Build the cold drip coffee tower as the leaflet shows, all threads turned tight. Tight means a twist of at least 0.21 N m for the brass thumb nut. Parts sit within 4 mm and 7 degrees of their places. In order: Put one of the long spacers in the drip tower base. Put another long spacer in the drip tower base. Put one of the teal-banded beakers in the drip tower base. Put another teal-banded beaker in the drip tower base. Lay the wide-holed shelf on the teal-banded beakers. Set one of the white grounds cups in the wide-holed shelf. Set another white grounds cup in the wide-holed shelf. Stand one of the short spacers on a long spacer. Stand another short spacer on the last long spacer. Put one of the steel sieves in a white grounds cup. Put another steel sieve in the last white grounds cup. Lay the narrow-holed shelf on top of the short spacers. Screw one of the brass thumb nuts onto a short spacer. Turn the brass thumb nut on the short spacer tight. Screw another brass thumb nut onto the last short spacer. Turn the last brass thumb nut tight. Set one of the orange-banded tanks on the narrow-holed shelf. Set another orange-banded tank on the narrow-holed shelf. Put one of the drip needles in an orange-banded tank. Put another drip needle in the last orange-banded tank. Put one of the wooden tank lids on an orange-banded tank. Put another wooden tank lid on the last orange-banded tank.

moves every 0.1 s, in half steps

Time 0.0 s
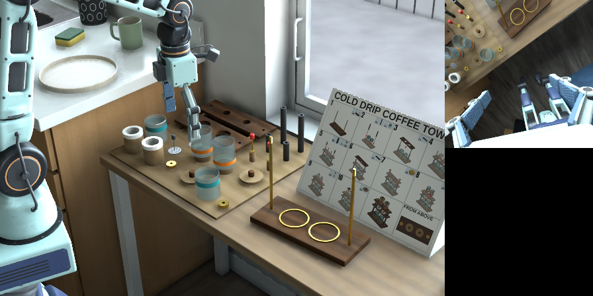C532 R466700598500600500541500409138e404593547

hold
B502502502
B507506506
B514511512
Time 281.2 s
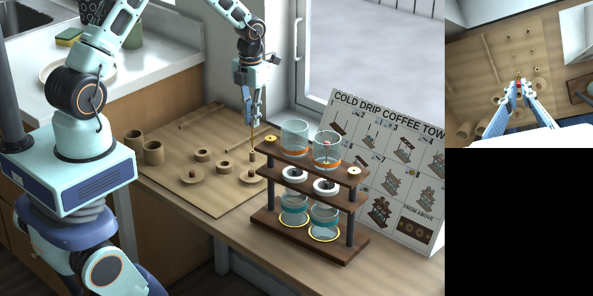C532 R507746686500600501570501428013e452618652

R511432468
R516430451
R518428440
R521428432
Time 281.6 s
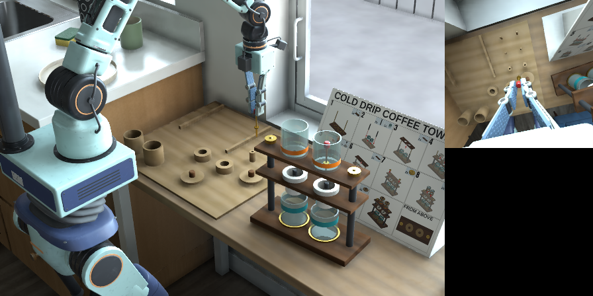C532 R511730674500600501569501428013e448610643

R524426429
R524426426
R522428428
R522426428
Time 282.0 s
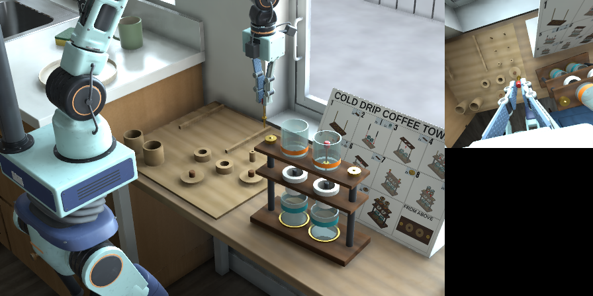C532 R516714658500600501569501428013e444603632

R524426429
R524428429
R524428426
R524426426
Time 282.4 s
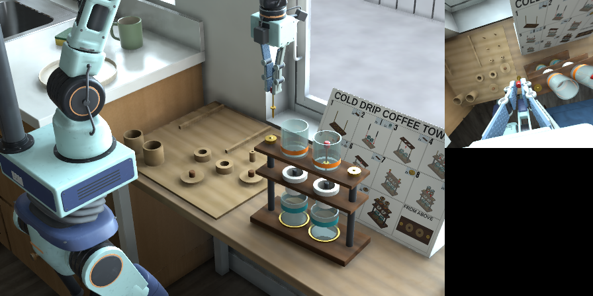C532 R521697642500600501569501428013e440599624

R524428426
R524430426498500499500
R525436422
R528448415
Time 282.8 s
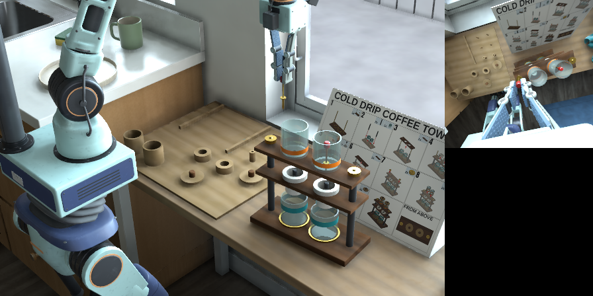C532 R526682625500600500569500428013e439597618

R529468413e520506491
R525510425
R518552445
R511578470
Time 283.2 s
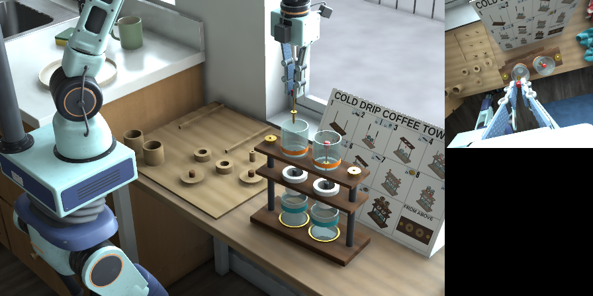C532 R531687610500600500569500428013e444599616

R503582493
R499562502
R499540502
R500520500
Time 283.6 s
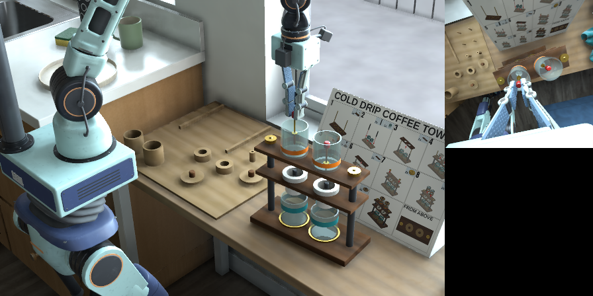C532 R531700610500600500569500428013e448601617

R500512500
R500508500
hold
hold
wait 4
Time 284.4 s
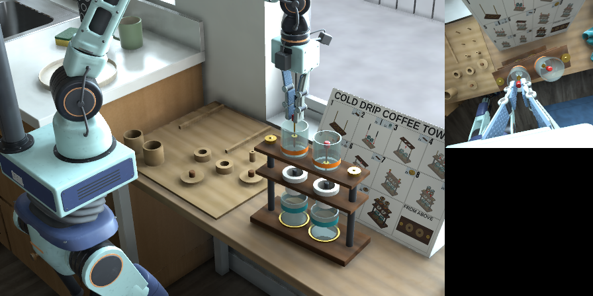C532 R531701610500600500569500428013e448601617

R500504500
R500508500
R500510500
R500512500
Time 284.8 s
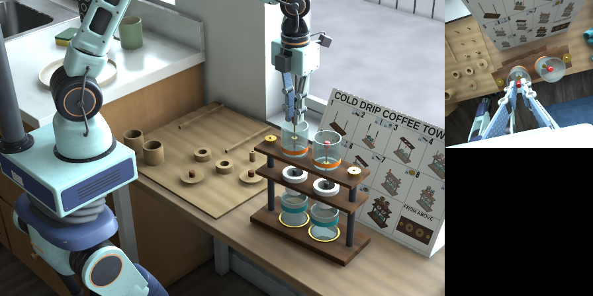C532 R531703610500600500569500428013e449602618

R500512500
R500512500
R500508500
hold
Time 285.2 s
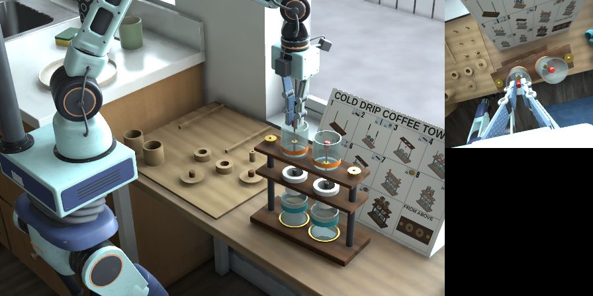C532 R531705610500600500569500428013e449602618

hold
R500514500
R500528500
R500530500
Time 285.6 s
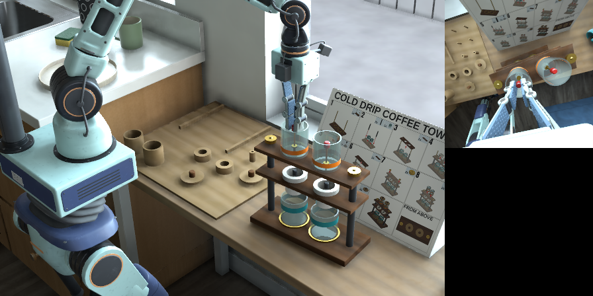C532 R531709610500600500569500428013e450603618

R500522500
R500514500
R500508500
hold
hold
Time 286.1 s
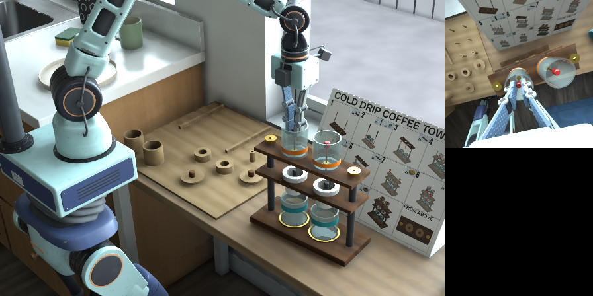C532 R531711610500600500569500428013e452603618

R500502500500500500510
R500500500500500500507
hold
hold
hold
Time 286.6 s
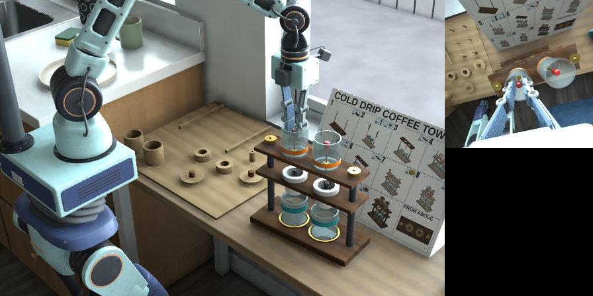C532 R531711610500600500569500428020e452603618

R500476500
R497454503
R487442526500500500503
R473448553500500500506
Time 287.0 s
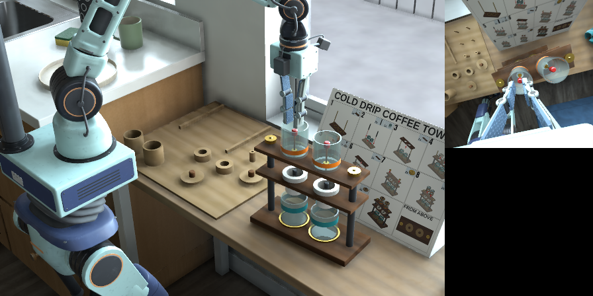C532 R530703612501600500569500428020e447601618

R463472578
R455506590
R457538588500500503500
R461560579500500503504
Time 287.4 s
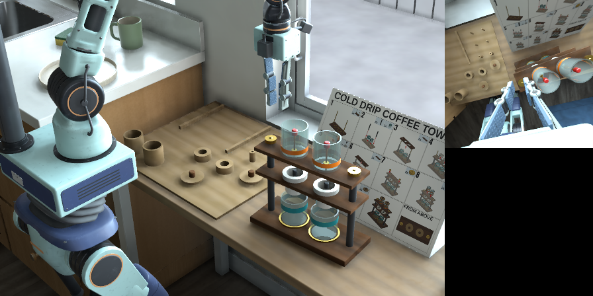C532 R521703630500600500569500428026e440598621

R465572572
R467580566
R469586560
R474590554500500500504
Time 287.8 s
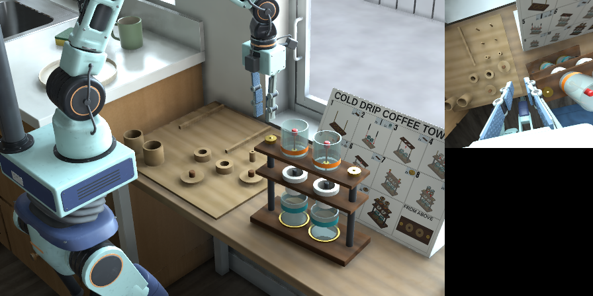C532 R514720645500600500569500428030e443601628

R477596548
R479598542
R481598539
R480600538
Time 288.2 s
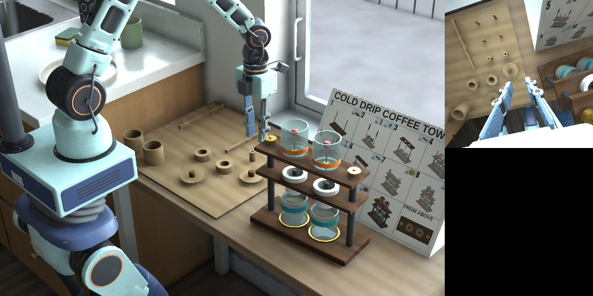C532 R509742655499600499569500428034e451609638

R482598535501500498500
R486588530501500498503
R489568520501500498503
R494546513501500498503
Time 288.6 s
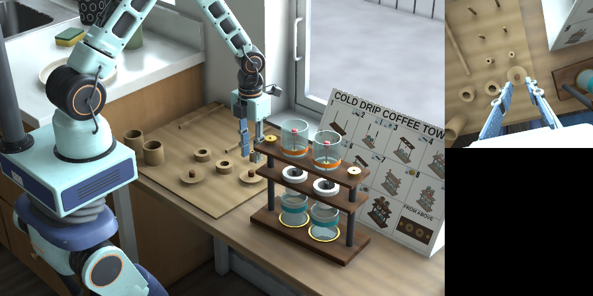C532 R506761661500600499569500428037e458619645

R498526506
R499516502
R500508500
R500504500
